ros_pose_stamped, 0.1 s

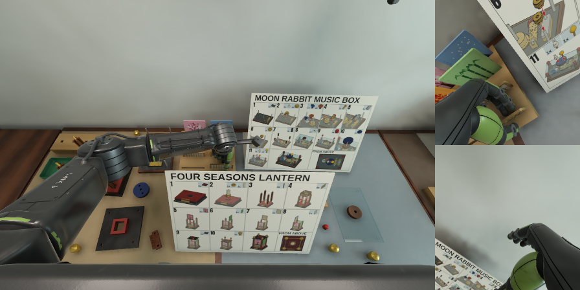R 529 -291 571, -1 0 -100, 100 0 -1, 96, tips 15 -12 123, 21 106 124, 4 106 125, -13 107 122, -28 104 102. L 446 -33 45, -34 0 -94, -94 0 34, 18, tips 15 -30 125, 24 -63 126, 6 -63 125, -10 -40 66, -21 -39 59. Base. Head 0 55. Camera 95 -2 683, 57 0 -82, 0 -100 0
right_pose: {position: {x: 0.5294, y: -0.2911, z: 0.5711}, orientation: {x: -0.707, y: -0.708, z: 0.002, w: 0.002}}
right_gripper: {position: 0.0960}
right_thumb: {thumb_x: 0.0150, thumb_y: -0.0121, thumb_z: 0.1231}
right_index: {index_x: 0.0211, index_y: 0.1057, index_z: 0.1242}
right_middle: {middle_x: 0.0040, middle_y: 0.1064, middle_z: 0.1253}
right_ring: {ring_x: -0.0125, ring_y: 0.1067, ring_z: 0.1216}
right_little: {little_x: -0.0281, little_y: 0.1044, little_z: 0.1022}
left_pose: {position: {x: 0.4457, y: -0.0329, z: 0.0453}, orientation: {x: 0.696, y: -0.697, z: -0.122, w: 0.121}}
left_gripper: {position: 0.0179}
left_thumb: {thumb_x: 0.0152, thumb_y: -0.0299, thumb_z: 0.1247}
left_index: {index_x: 0.0237, index_y: -0.0631, index_z: 0.1257}
left_middle: {middle_x: 0.0064, middle_y: -0.0627, middle_z: 0.1253}
left_ring: {ring_x: -0.0099, ring_y: -0.0401, ring_z: 0.0660}
left_little: {little_x: -0.0210, little_y: -0.0391, little_z: 0.0594}
base: {forward: 0.0000, left: 0.0000, turn_left: 0.000}
head: {pan: 0.001, tilt: 0.960}

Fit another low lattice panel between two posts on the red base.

right_pose: {position: {x: 0.5301, y: -0.2910, z: 0.5708}, orientation: {x: -0.707, y: -0.708, z: 0.002, w: 0.002}}
right_thumb: {thumb_x: 0.0149, thumb_y: -0.0120, thumb_z: 0.1231}
right_index: {index_x: 0.0211, index_y: 0.1056, index_z: 0.1243}
right_middle: {middle_x: 0.0039, middle_y: 0.1063, middle_z: 0.1253}
right_ring: {ring_x: -0.0126, ring_y: 0.1067, ring_z: 0.1216}
left_pose: {position: {x: 0.4465, y: -0.0327, z: 0.0444}, orientation: {x: 0.696, y: -0.697, z: -0.123, w: 0.122}}
left_gripper: {position: 0.0102}
left_thumb: {thumb_x: 0.0152, thumb_y: -0.0359, thumb_z: 0.1247}
left_index: {index_x: 0.0237, index_y: -0.0571, index_z: 0.1257}
left_middle: {middle_x: 0.0064, middle_y: -0.0577, middle_z: 0.1253}
left_ring: {ring_x: -0.0099, ring_y: -0.0406, ring_z: 0.0658}
left_little: {little_x: -0.0213, little_y: -0.0391, little_z: 0.0587}
head: {pan: -0.002, tilt: 0.958}
